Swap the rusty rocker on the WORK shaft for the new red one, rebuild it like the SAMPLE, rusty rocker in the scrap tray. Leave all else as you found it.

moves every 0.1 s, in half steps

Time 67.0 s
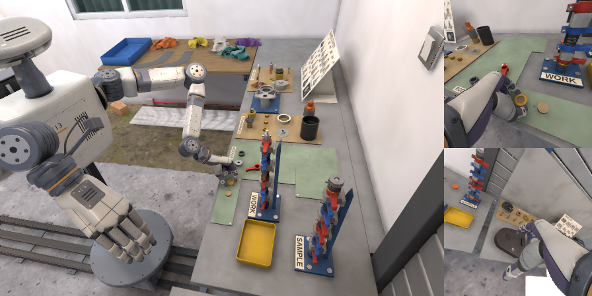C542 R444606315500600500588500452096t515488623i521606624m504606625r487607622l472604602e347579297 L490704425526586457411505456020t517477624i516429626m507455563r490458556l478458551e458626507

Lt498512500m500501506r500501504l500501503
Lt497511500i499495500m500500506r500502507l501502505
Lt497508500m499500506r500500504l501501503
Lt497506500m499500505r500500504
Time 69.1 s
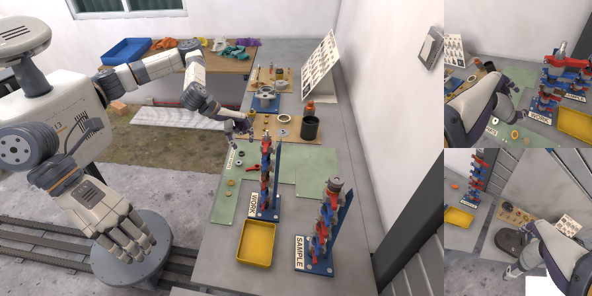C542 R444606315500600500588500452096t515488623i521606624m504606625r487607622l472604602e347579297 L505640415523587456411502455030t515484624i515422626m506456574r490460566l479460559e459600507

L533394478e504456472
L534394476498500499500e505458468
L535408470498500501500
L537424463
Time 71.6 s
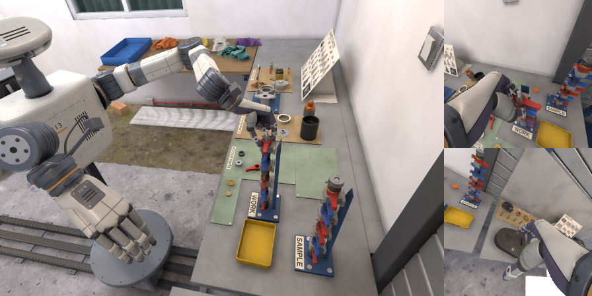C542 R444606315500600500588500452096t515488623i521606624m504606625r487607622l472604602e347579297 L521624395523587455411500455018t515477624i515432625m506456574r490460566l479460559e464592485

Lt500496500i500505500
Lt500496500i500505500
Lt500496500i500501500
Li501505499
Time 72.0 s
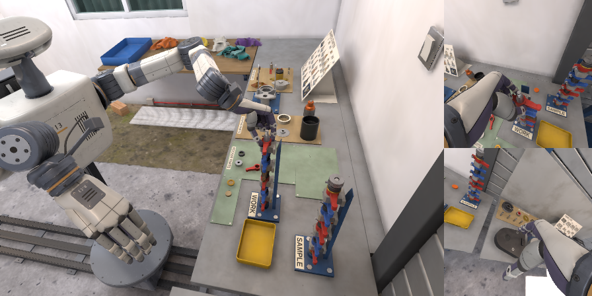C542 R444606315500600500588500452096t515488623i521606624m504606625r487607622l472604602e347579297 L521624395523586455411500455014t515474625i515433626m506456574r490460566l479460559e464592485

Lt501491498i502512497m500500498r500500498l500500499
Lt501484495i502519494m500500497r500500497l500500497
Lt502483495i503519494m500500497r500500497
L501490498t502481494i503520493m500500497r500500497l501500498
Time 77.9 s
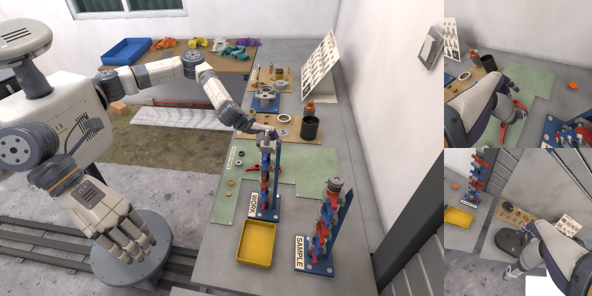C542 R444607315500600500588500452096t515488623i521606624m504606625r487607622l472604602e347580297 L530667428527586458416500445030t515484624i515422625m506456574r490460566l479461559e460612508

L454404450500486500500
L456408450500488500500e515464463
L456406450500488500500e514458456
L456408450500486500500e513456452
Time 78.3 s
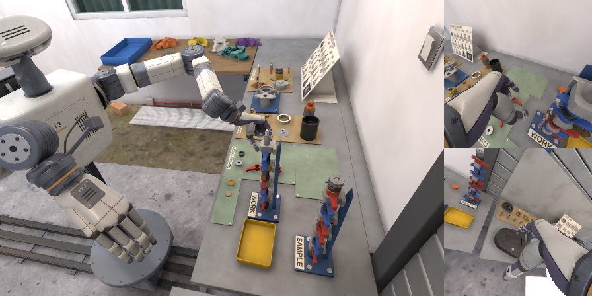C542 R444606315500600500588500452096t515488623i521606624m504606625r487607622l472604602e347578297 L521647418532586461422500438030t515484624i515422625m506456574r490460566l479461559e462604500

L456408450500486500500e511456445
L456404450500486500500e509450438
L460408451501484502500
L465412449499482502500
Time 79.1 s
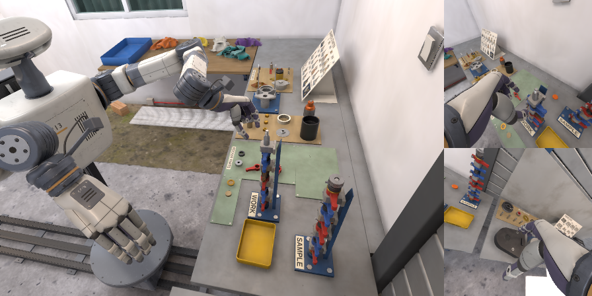C542 R444606315500600500588500452096t515488623i521606624m504606625r487607622l472604602e347579297 L511618400541587471443500418030t515484624i515422625m506456574r490460566l479461559e465590473

L533520480500478500500
L529528485500486500500e500506463
L522532488501494498500
L517530490501498498500
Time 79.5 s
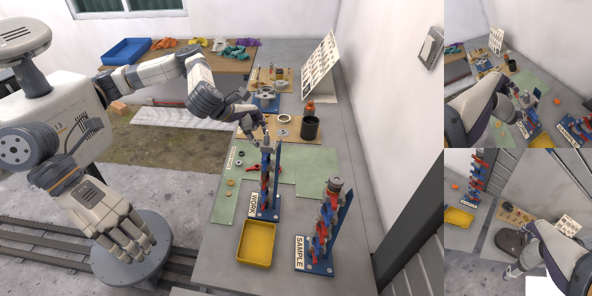C542 R444606315500600500588500452096t515488623i521606624m504606625r487607622l472604602e347579297 L517623396544587476452500412030t515484624i515422625m506456574r490460566l479461559e465591465

L515530492
L514528494
L512522495
hold
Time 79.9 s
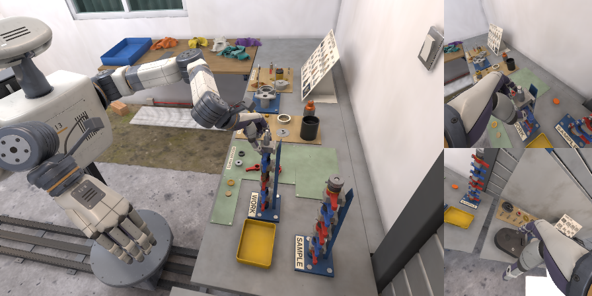C542 R444606315500600500588500452096t515488623i521606624m504606625r487607622l472604602e347579297 L520629395544587476452500412030t515484624i515422625m506456574r490460566l479461559e465594463

hold
L498500499
hold
L500500500t500495500i500505500
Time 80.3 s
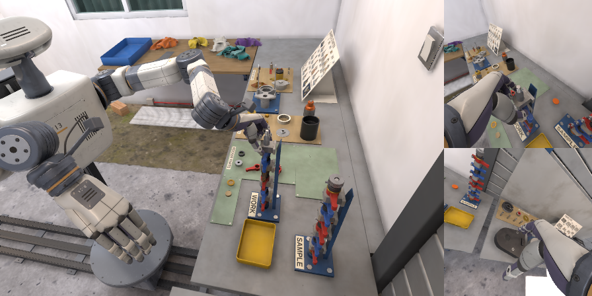C542 R444606315500600500588500452096t515488623i521606624m504606625r487607622l472604602e347579297 L520629395544587476452500412030t515484624i515422625m506456574r490460566l479461559e465594463

hold
Lt500495500i500505500
Lt500496500i500505500
Lt500496500i500505500
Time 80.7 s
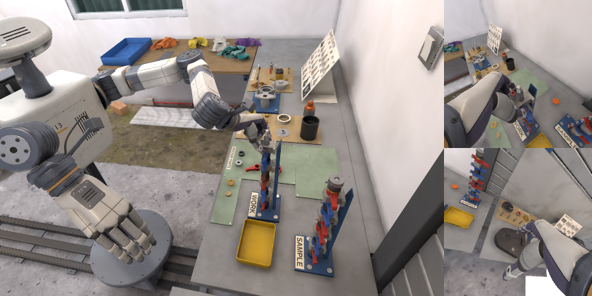C542 R444606315500600500588500452096t515488623i521606624m504606625r487607622l472604602e347579297 L520629395544587476452500412021t515479624i515428626m506456574r490460566l479461559e465594463

Lt500496500i500506500
Lt500496500i500506500
Lt500499500i500501500
Lt501493499i501508498m500500499
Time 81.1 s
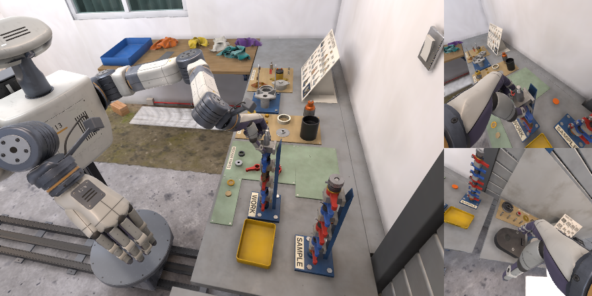C542 R444606315500600500588500452096t515488623i521606624m504606625r487607622l472604602e347579297 L520629395544587476452500412017t515476625i515432626m506456574r490460566l479461559e465594463

Lt501486496i502515495m500500497r500500497l500500498
Lt502480494i503520493
Li503519494m500500497r500500497l501500497
L500488500t502480495i503519494m500500497r500500497
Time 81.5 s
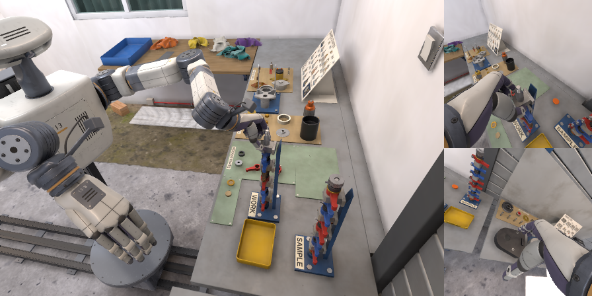C542 R444606315500600500588500452096t515488623i521606624m504606625r487607622l472604602e347579297 L520629395544587476452500412014t515474624i515434625m507456571r490460563l479461557e465594463

L500470500t502481495m500500497l501499498
L500450500m500500497r500500497l500500498
L498436499
L498428499m500500497r500499497l500500498e490462491
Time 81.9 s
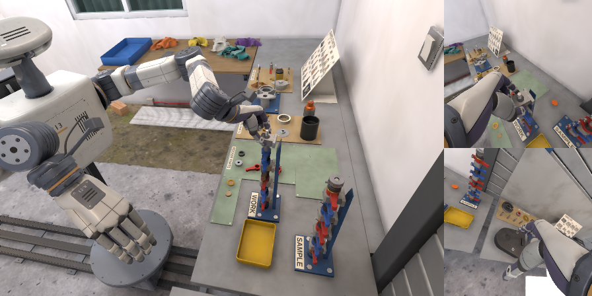C542 R444606315500600500588500452096t515488623i521606624m504606625r487607622l472604602e347579297 L520620395544587476452500412014t515474624i515434625m507456567r490460560l479461554e464591462

L500424500e488460490
L500436515m500500497r500499498l500499498e490464506
L501450542e492464537
L504474576e497472572
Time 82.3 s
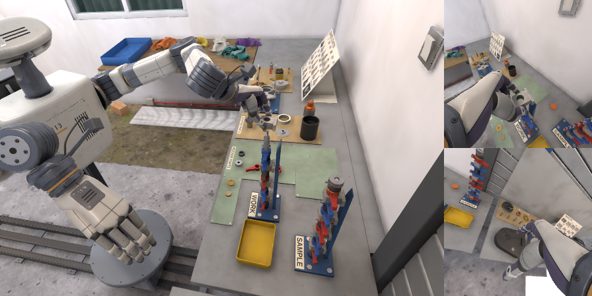C542 R444607314500600500588500452096t515488623i521606624m504606625r487607622l472604602e347579297 L520607398544587476452500412014t515474624i515434625m507456564r490459557l479460552e462583464

L504498599m500499498r499499499l500499499e500492596
L504524605e500510604
L504546599
L502566584
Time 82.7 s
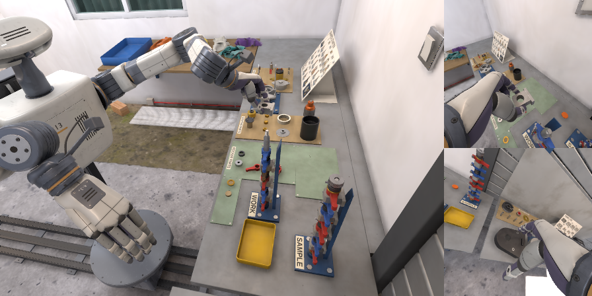C542 R444606315500600500588500452096t515488623i521606624m504606625r487607622l472604602e347579297 L521610419544586476452500412014t515474624i515434625m507455562r490458556l478459551e462584484

L503580571
L503588565
L501590565
L501590565e487538561
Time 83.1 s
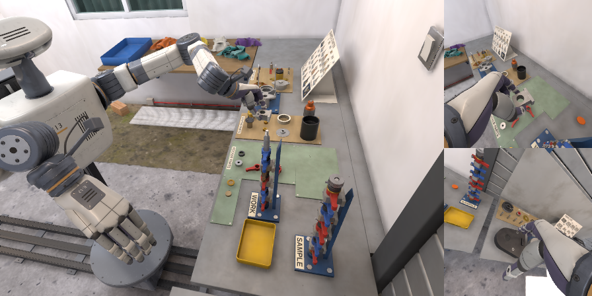C542 R444606315500600500588500452096t515488623i521606624m504606625r487607622l472604602e347579297 L522628433544586476452500412014t515474624i515434625m507455562r490458556l478459551e461594500

L501586563e484534556
L501588563e482542555
L501592565
L501588563
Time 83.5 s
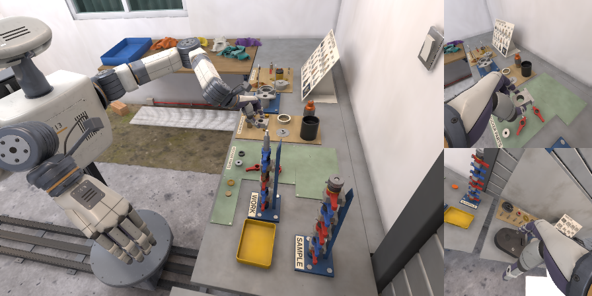C542 R444606315500600500588500452096t515488623i521606624m504606625r487607622l472604602e347579297 L522647446544586476452500412014t515474624i515434625m507455562r490458556l478459551e457602511

L503588565
L501586563
L501590563
L501588563
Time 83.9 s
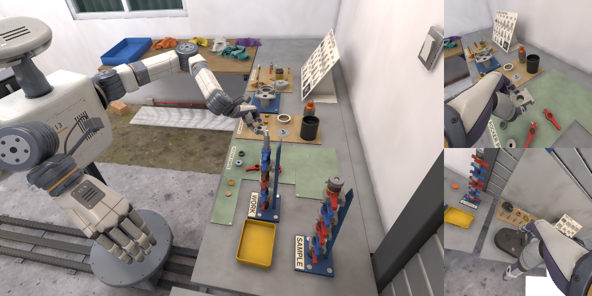C542 R444606315500600500588500452096t515488623i521606624m504606625r487607622l472604602e347579297 L522665459544587476452500412014t515474624i515434625m507455562r490458556l478459551e452610521

L503588563e479518530
L502588559
L501586548
L499584533
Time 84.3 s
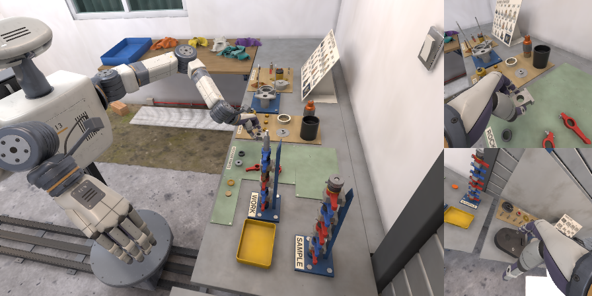C542 R444606315500600500588500452096t515488623i521606624m504606625r487607622l472604602e347579297 L523681470544586476452500412014t515474624i515434625m507455562r490458556l478459551e449614526

L499580518
L500570508
L499560502e511514484
L500542500e511508484
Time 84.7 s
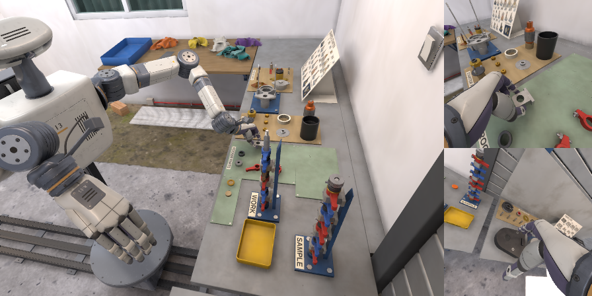C542 R444606315500600500588500452096t515488623i521606624m504606625r487607622l472604602e347579297 L523699474544587476452500412014t515474624i515434625m507455562r490458556l478459551e450618523

L500528500
L500516500
hold
hold
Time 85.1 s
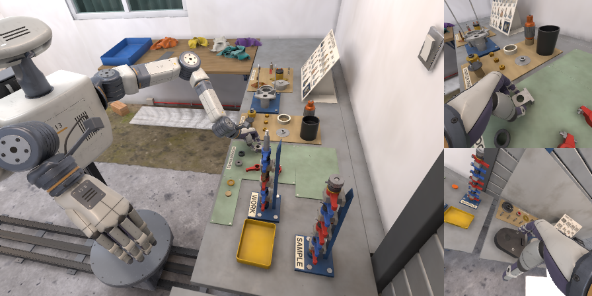C542 R444606315500600500588500452096t515488623i521606624m504606625r487607622l472604602e347579297 L523703474544586476452500412014t515474624i515434625m507455562r490458556l478459551e451620521

hold
Lt501490498i501510498
Lt501500500i500501500
Lt500502500i500498500
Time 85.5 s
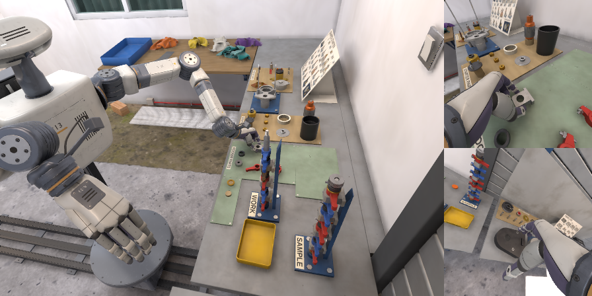C542 R444606315500600500588500452096t515488623i521606624m504606625r487607622l472604602e347579297 L523703474544586476452500412016t515475624i515433625m507455562r490458556l478459551e451619521

Lt500504500i500496500
Lt500509500i500491500m500501503r500501502l500501501
Li500491500m500501506l500501504
Lt500505500i500494500m500500507r500501506l500501503
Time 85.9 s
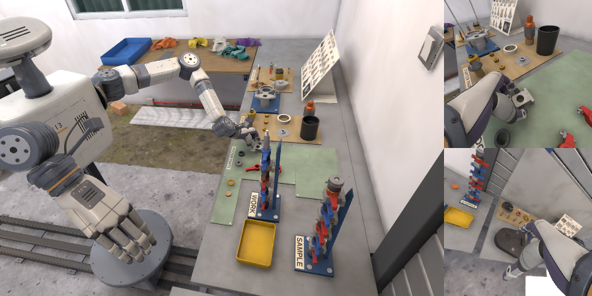C542 R444606315500600500588500452096t515488623i521606624m504606625r487607622l472604602e347579297 L523703474544587476452500412027t515483624i515425625m507456565r490459558l478460553e451619522

Lt500501500i500498500m500500506r500501504l501502503
Lm500500505l501501504
Lm500501504r500500502l501500504
Lr500500502
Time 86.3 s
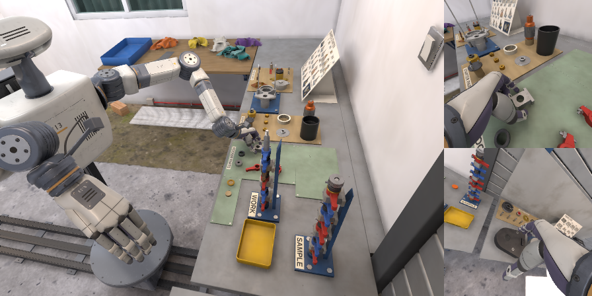C542 R444606315500600500588500452096t515488623i521606624m504606625r487607622l472604602e347579297 L523703474544587476452500412029t515484624i515423625m507456573r490460562l478461558e451619522

Lr500500502
L500488500r500500502l500500501
L500468500r500500502
L500442494m499500501
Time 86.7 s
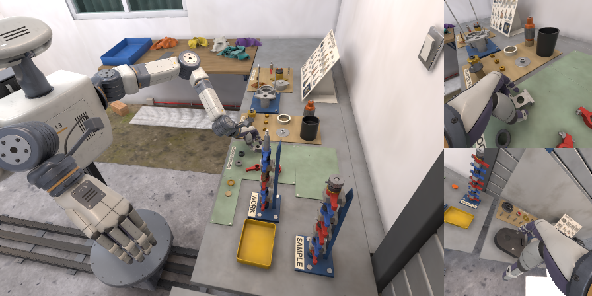C542 R444606315500600500588500452096t515488623i521606624m504606625r487607622l472604602e347579297 L523700474544587476452500412029t515484624i515423625m507457574r490460565l478461559e450619523

L497418482500504500500
L495406465500510500500
L494408446500516500500e498472506
L492416431499518502500e508472492
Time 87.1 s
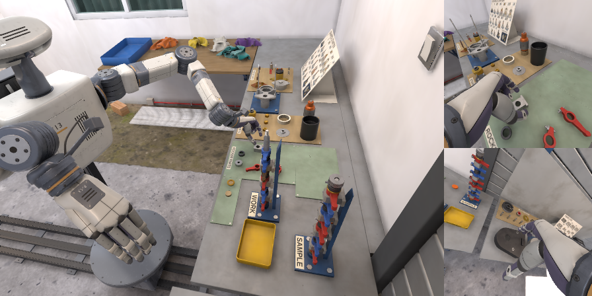C542 R444606315500600500588500452096t515488623i521606624m504606625r487607622l472604602e347579297 L522682467543586474447500415029t515484624i515423625m506457574r490460566l478461560e449614525

L490418423499520502500e514474485
L490418423500522500500e514476479
L492420425500522500500
L492420425500522500500
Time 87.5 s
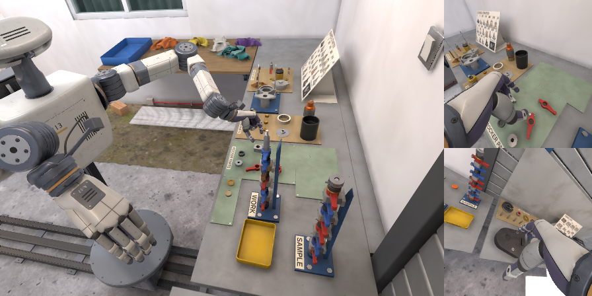C542 R444606315500600500588500452096t515488623i521606624m504606625r487607622l472604602e347579297 L520665451538587468435500424029t515484624i515423625m506457574r490460566l478461560e452609522

L490418423500522500500
L490420423500520500500
L490420423500520500500e518466466
L490420425500520500500
